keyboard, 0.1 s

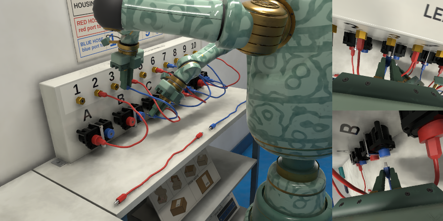R -72 462 1047, -64 72 -27, 46 64 61, 15. L -159 339 1029, -18 97 14, 60 0 80, 13. Base. Camera 554, -3 40 92, 100 6 0

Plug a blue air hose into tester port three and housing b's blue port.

R> a2 f2 s1 x15 L> f1 w1 x13
